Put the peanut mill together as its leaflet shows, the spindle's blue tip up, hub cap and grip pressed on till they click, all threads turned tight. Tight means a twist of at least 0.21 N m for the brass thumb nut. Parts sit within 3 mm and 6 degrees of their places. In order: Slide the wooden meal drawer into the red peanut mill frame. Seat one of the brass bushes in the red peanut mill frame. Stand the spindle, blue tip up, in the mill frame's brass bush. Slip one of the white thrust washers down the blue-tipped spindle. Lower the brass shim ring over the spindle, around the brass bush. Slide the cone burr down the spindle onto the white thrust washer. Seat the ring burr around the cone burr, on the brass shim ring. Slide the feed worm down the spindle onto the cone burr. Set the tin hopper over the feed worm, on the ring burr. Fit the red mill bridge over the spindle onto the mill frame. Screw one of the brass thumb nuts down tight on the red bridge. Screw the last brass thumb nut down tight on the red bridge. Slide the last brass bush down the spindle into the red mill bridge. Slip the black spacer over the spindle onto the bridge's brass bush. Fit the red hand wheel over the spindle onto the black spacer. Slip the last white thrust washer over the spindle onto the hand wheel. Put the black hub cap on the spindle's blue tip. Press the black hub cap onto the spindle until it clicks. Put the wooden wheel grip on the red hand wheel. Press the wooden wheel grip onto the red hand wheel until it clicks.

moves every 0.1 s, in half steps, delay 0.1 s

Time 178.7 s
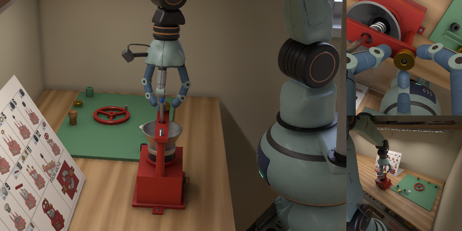C526 R498623518499599486505514599040t500472647i524514647m475513647e568520559

R500500500501392516500m501500500
R500500500501390516500
R500500500500392514500
R500500500500392514500
R500500500499390516500
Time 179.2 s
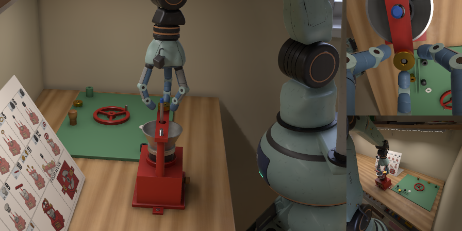C526 R498623518500599486411506545039t500472646i524514647m476514647e568520559

R500500500499392516500
R500500500501394516500
R500500500501392516500
R500500500500390514500
R500500500500390514500
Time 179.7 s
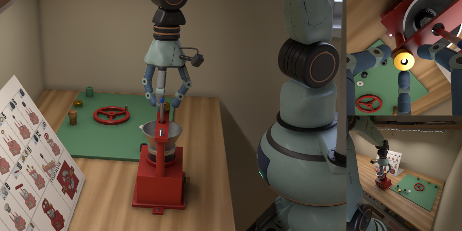C526 R498623518499599486410493456039t500472646i524514647m476514647e568520559

R500500500500392517500
R500500500500390517500
R500500500500390514500
R500500500500390514500
R500500500501392516500
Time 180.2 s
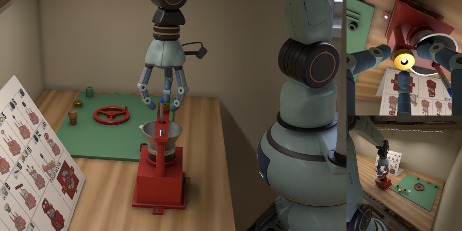C526 R498623518500599485493485401039t500472646i524514647m476514647e568520559

R500500500500390517500
R500500500499392516500
R500500500500392514500
R500500500501390516500
R500500500500392517500
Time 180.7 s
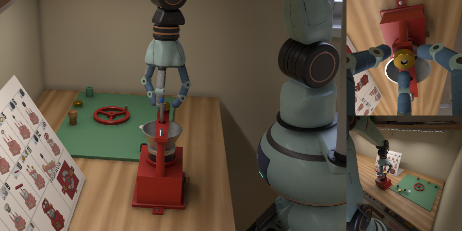C526 R498623518500599486588493453039t500472646i524514647m476514647e568520559

R500500500499392516500
R500500500500400514500
R500500500500438510500
R500500500500476503500
R500500500500496500500
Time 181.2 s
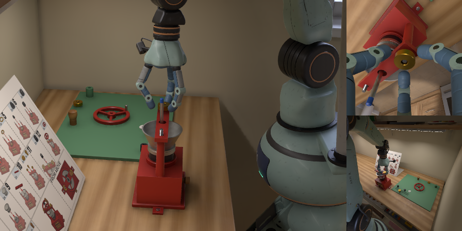C526 R498623518500599485598503521039t500472646i524514647m476514647e568520559

R500500500
Rt500505500i496497500m504498500
R501502498507502500500
R500504497513504499500t500505500i496497500m504498500
R498504499508504499500t500505500i495497500m504498500
R500502500503504500500t500505500i495498500m504498500
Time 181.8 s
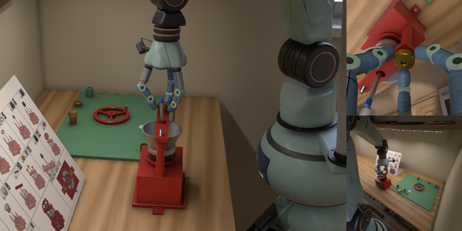C526 R498624517500600491598502519029t500478646i520511647m480511647e566520558

R500500500500506500500t500505500i499500500m504497500
R500500500500512500500t500502499i497498498m503498499
R500500500501548496500t500506497i491495496m508496496
R500500500500588493500t500507496i488494494m510494494
R500500500501604491500i489495495m509494495
